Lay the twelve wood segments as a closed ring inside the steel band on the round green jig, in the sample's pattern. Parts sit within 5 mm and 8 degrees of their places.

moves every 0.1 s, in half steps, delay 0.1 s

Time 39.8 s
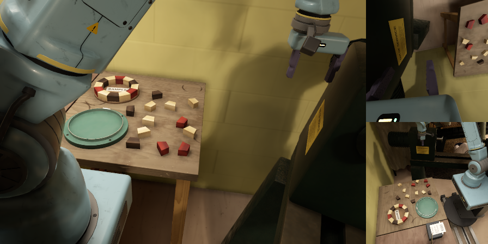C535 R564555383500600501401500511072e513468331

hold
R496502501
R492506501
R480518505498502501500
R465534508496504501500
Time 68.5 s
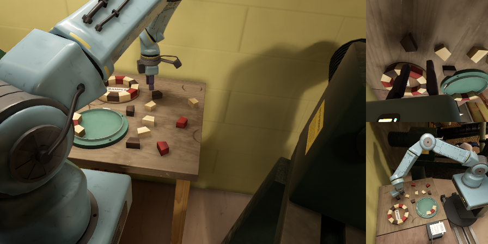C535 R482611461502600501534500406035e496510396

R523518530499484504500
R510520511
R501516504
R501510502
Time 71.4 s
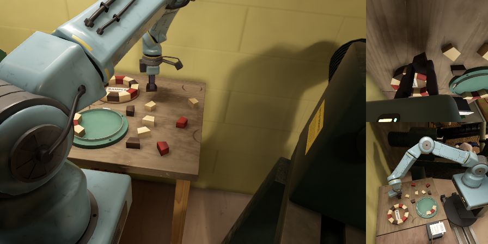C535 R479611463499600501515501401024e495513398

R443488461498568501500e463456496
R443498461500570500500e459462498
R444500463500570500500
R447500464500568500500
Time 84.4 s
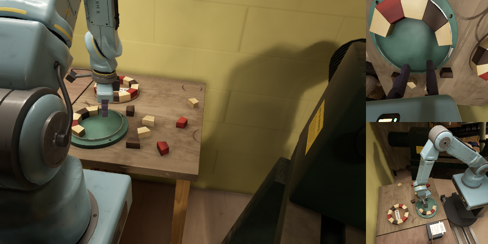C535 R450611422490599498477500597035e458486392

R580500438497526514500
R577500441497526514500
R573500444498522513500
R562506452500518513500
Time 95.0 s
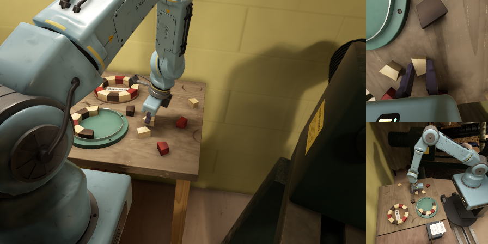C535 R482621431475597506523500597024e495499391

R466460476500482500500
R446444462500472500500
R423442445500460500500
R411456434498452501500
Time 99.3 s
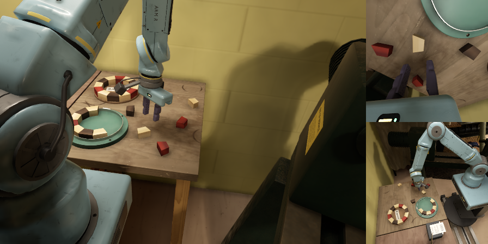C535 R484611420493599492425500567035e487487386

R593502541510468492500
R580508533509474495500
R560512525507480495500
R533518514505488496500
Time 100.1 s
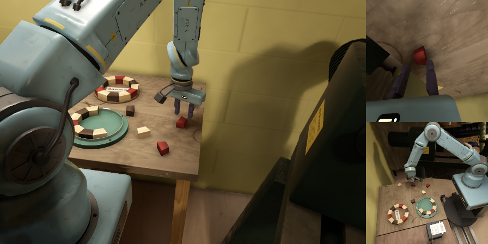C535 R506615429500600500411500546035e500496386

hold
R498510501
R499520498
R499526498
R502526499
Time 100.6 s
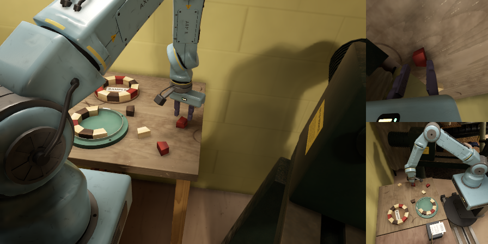C535 R506618429500600500411500546035e500497387

R504520499
R506512498
hold
hold
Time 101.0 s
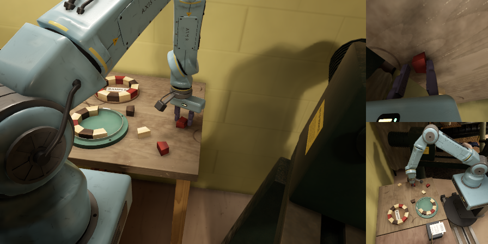C535 R506622429500600500411500546035e500500388

R500500500500502500465
hold
hold
hold
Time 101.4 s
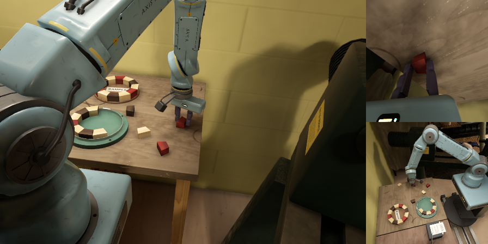C535 R506622429500600500411500546025e501500388

hold
hold
hold
hold
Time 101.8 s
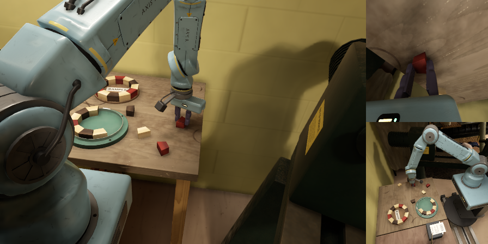C535 R506622429500600500411500547024e501500388

R494494500500502500500
R484482502500508500500
R462460505500520500500
R439442507500534500500e453452493
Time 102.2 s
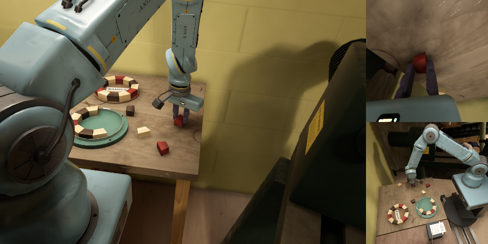C535 R504619429500600500414500550024e499499388

R414442509500546500500e431448497
R400454510500556500500e413456508
R393474511498560501500e405470515
R393488511498560501500
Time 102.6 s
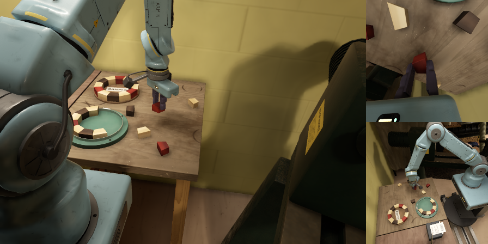C535 R485608431500600500437500578024e484488388

R391498509500562500500
R393500509500560500500
R395500510501558502500
R402500510500556500500
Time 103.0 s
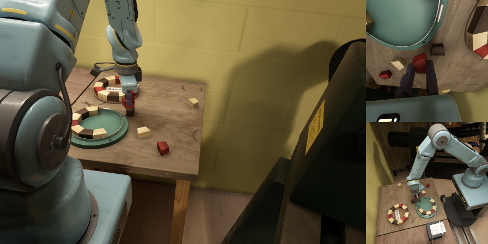C535 R462608433499600500478500598024e463486392

R419504506500548500500
R442510504500534500500
R467514503501520502500
R484516502
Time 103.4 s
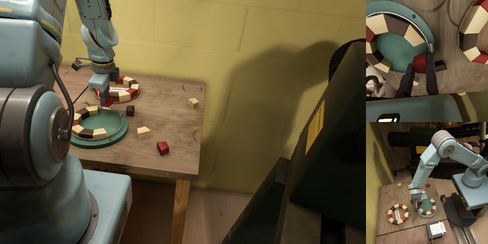C535 R446609434499600500509500600024e447487393

R497512499500502500500
R500508500
R500504500
hold
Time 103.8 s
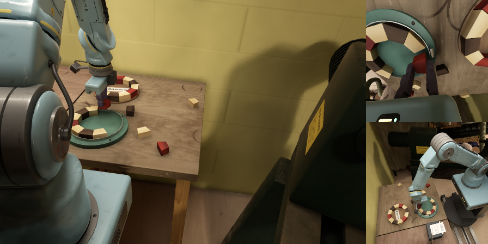C535 R445611435499600500511500599024e445489395

hold
R500508500
R498516501
R497522499
R496522499
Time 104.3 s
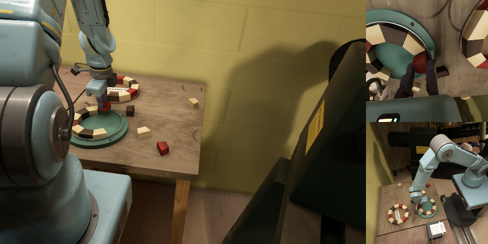C535 R445614435499600500511500599024e445490396

R496520501
R496516506
R498510505
R499506503
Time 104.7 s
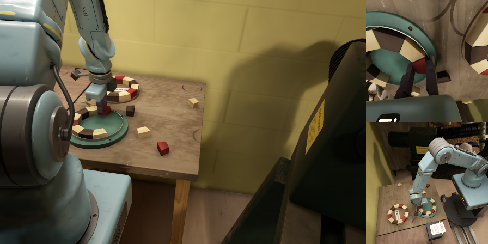C535 R444618435499600500511500599024e444494398

hold
hold
hold
R500500500500500500511
hold
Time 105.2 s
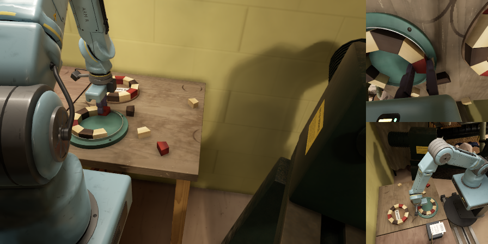C535 R444618435499600500511500599024e444495398

hold
hold
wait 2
R501492502
R501482502
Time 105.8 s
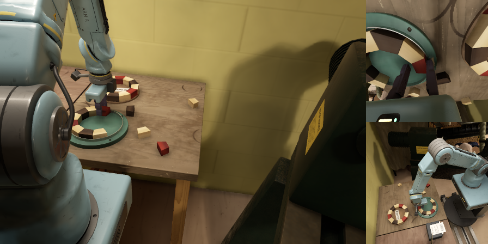C535 R444618435499600500511500599035e444495398

R506468500501502502500
R514462491500506506500
R536472475502518512500
R556486461504530518500
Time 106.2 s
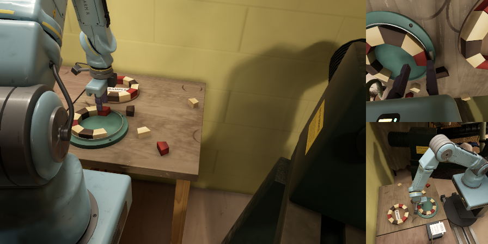C535 R445612435497600500513500599035e447490395

R563496456506534521500
R563500456506532521500
R561500457507532521500
R559500458509532520500
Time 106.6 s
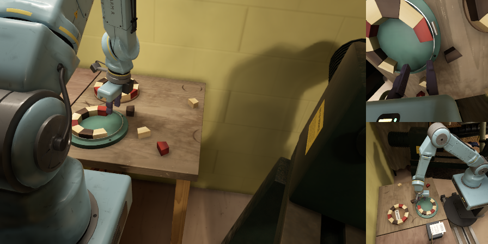C535 R458611426484599506535500593035e469486391

R557500456510530517500
R555502457510530517500
R555500459510530517500
R557500458512530515500
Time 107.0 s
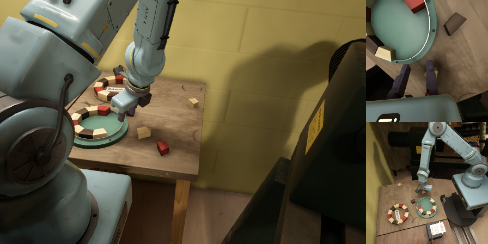C535 R470611417474595518556500583035e497487380

R555500459514530514500
R554500460514530514500
R557500458514530514500e600538399
R562500454517534513500e593542386
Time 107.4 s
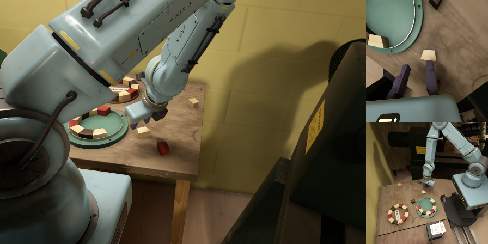C535 R482611408469589533573500568035e524494361

R565500451520536514500e585548374
R563504452520534514500e573554372
R553508458517530511500e558558384
R537514472511520507500
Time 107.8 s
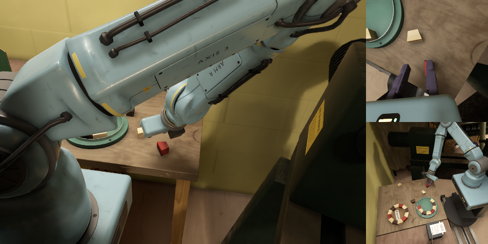C535 R496611398472580552588500547035e541504335

R520520484507510502500
R507518495502504499500
R503510497
R502504499
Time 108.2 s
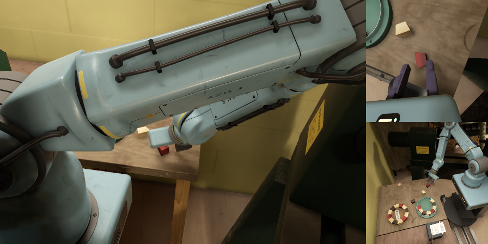C535 R501614394475576560592500538035e547512324

hold
R498502501
hold
hold
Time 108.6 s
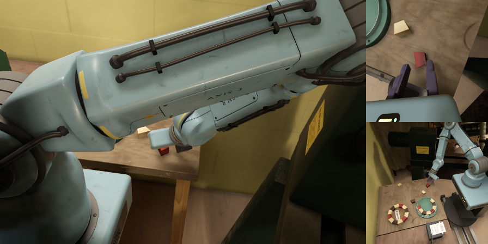C535 R501615394476577559593500538035e548513324

R499504503
R496514508
R494520513
R491524516
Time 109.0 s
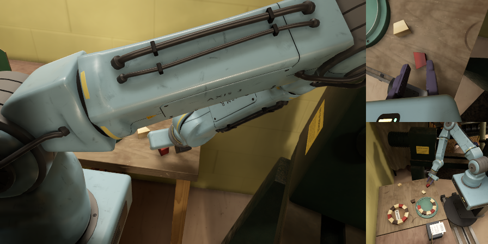C535 R501616394475577559593500538035e548514325

R492520513
R492514507
R494506502
hold
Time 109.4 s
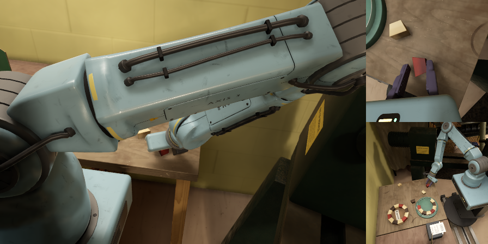C535 R499620397475577559593500538035e549519330

hold
R500500500501498502465
hold
R500500500500500500500
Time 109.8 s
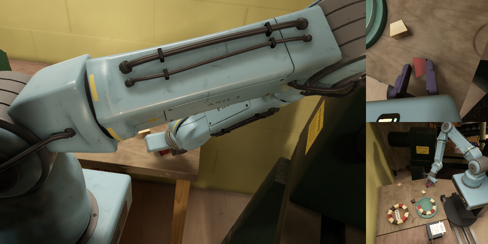C535 R499621397474576559592501539028e549519330

hold
hold
hold
hold
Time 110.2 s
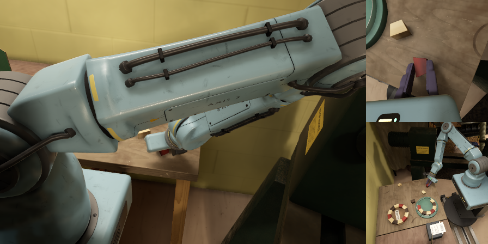C535 R498621397475576559592501538024e549519330

hold
R498494501500496500500
R494482502500492500500
R483460506500478500500
R470444511500462500500
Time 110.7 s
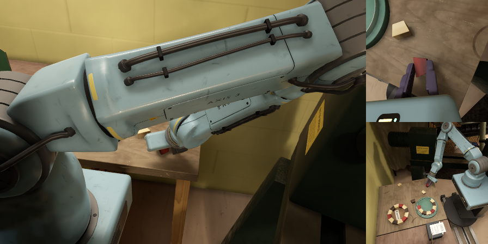C535 R498619397473576559591501541024e548517330

R459444517500446500500
R453456517500436500500
R449474518500432500500
R447490517500432500500
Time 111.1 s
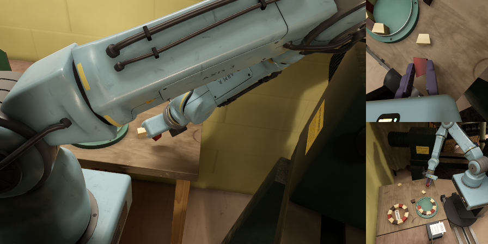C535 R490608400454576545571500571024e543506334

R447500517501432502500
R448500514501432502500e487524564
R450500514500432500500e481522571
R447500513499434498500e472520576
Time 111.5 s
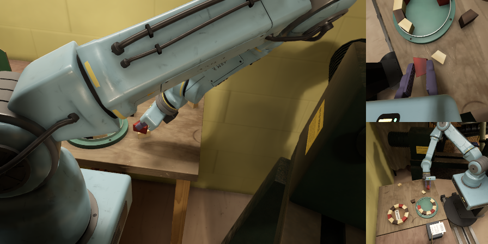C535 R478607404437576517526500597024e540509347

R445500511499432498500
R448500510498434501500
R448500510498432501500
R448500510500432500500
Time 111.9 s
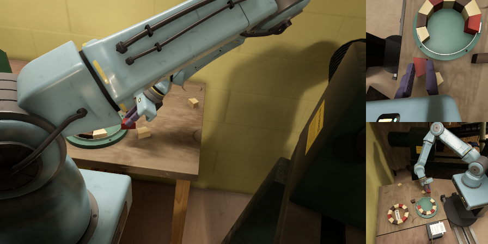C535 R467607406437576484476500597024e533513364

R448500510500434500500e440514581
R452502509500438500500e439516573
R462504505500448500500e443512561
R473506503499462498500e456510543
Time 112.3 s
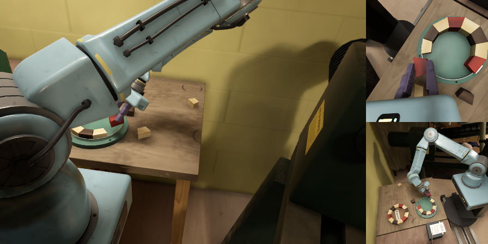C535 R456607408452576457433500574024e520516381

R486512503500478500500
R494516500
R498512501502498499500
R500506500
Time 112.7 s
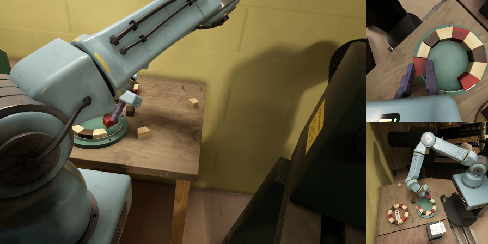C535 R452609409461576448420500560024e514519388

hold
hold
hold
R500508500
R500516500498500501500
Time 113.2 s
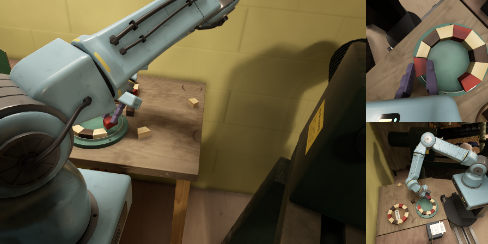C535 R452610409461577448420500560024e514519388

R500522500
R499522496
R498520494
R500516494
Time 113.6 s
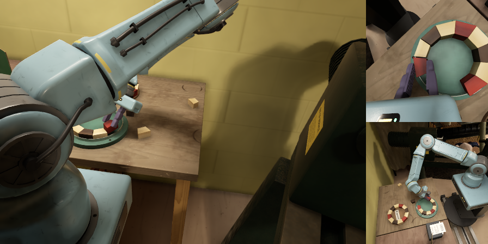C535 R452614409461576448420500560024e514522389

R501510497
R500506500
R500504500
hold
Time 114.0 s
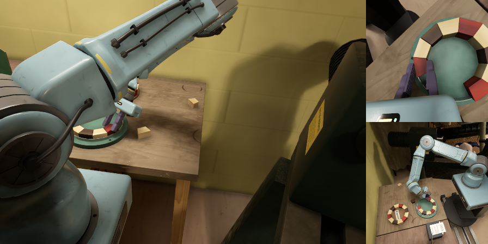C535 R452617408461576448420500560024e514524390

hold
hold
R500500500500500500511
hold
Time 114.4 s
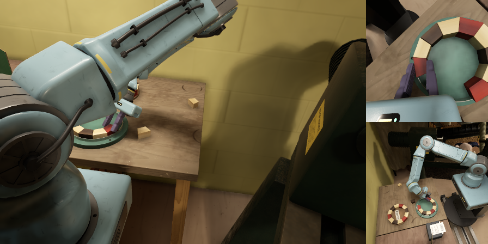C535 R452617408461576448420500560024e514524390

hold
hold
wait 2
R498490501
R498482501
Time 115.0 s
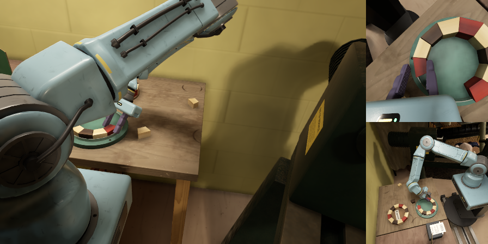C535 R452617408461576448420500560035e514524390

R499474503
R503474503502502499500
R514482503507506495500
R528494507513514489500e515476478
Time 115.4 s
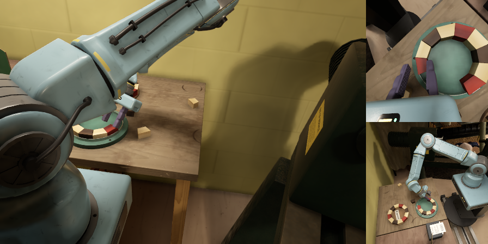C535 R453612408461577449420500561035e513520389

R548500515520526480500
R567502521529534473500
R578500523533540467500
R578500523530540464500
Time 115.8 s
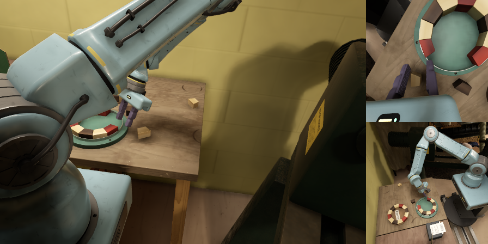C535 R464612412467590471434500575035e517510382

R566504519523534469500
R550508514517524475500e471460497
R529514509507514485500
R512516504502506493500
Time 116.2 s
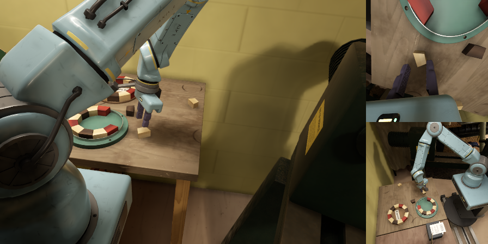C535 R477613415483598491453500588035e512498378

R503514503501502497500
R500506500
hold
hold
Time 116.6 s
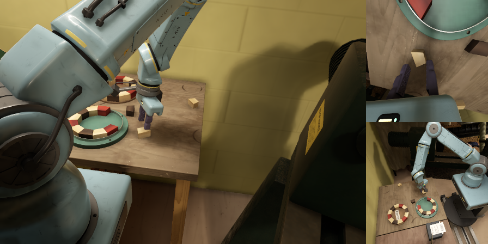C535 R478615416484598492454500589035e510498380

R500502500
hold
R500500500
hold
R499504498
R499514498
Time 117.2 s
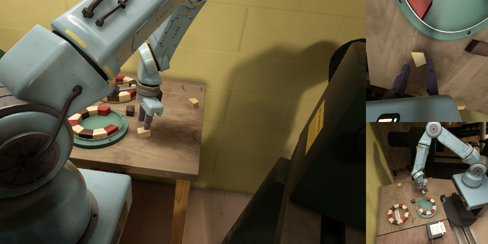C535 R478615416484598492454500589035e510498380

R497522497
R497526497
R496522495
R499514496
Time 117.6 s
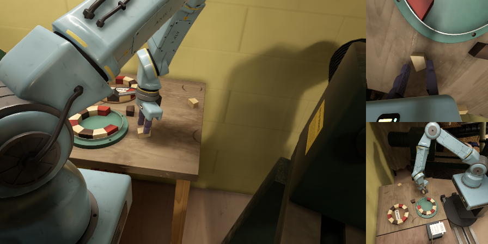C535 R477619415484598492454500589035e510501382

R501508496
hold
hold
R500500500500500500465
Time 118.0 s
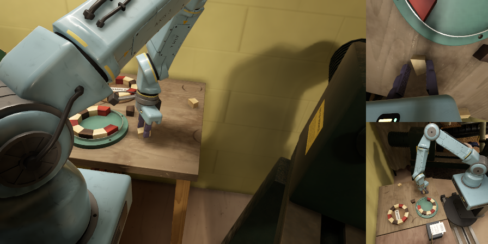C535 R477622414484598492454500589035e509502383

hold
hold
hold
hold
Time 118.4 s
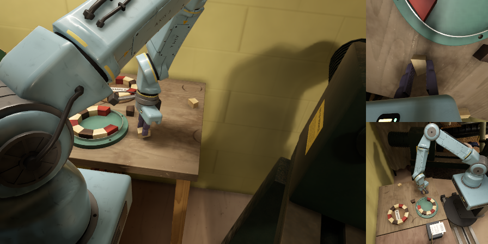C535 R477622414484598492454500589025e509502383

hold
hold
hold
R498492501500498500500
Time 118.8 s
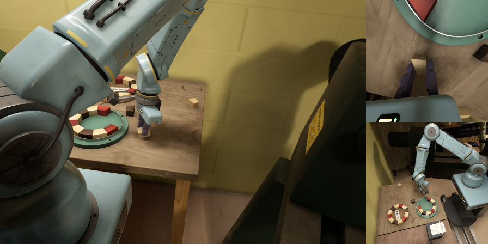C535 R477622414484598492454500589024e509502383

R494482500500492500500
R483460500500478500500
R471444502500466500500e493470486
R461446503500454500500e487476492
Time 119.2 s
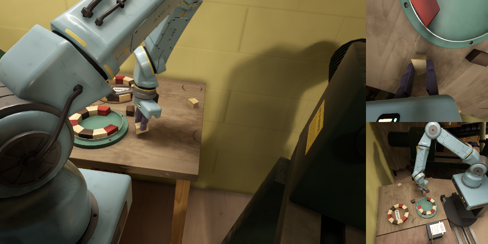C535 R475615414485598490444500583024e509499382

R455460504500444500500e478484504
R450478503500438500500
R452492502500440500500
R453500504500442500500
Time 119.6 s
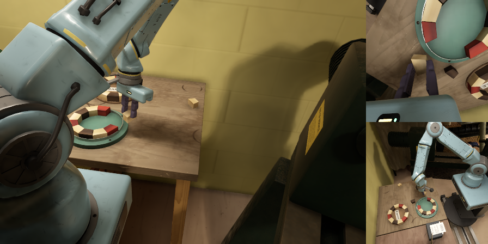C535 R465608415491598485415500553024e504495382

R456502503500444500500
R464504500500454500500
R475506501500466500500e485510516
R485510499500480500500
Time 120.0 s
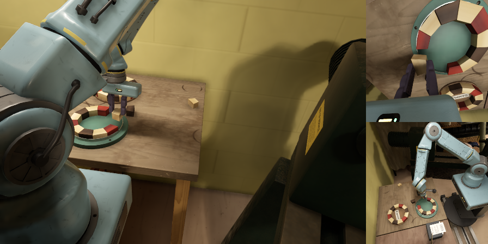C535 R456609415497598483402500518024e497496387

R494512500500492500500
R498510501
R500506500
R500504500
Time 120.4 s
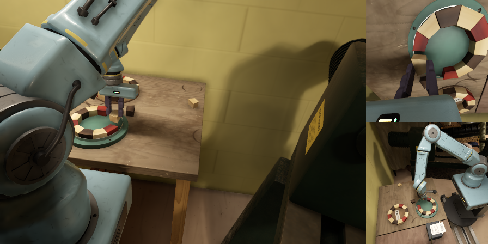C535 R455611415498598483401500511024e496498390

hold
hold
hold
R502508499
R501516497
